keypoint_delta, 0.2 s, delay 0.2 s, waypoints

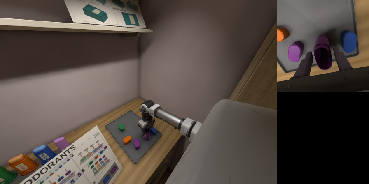R 56 574 424, 0 100 0, 77 0 64, 50. Base. Head -42 31. Camera 653, 0 51 86, 100 0 0

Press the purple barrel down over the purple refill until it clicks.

R501519500500500500500500501 B500500500
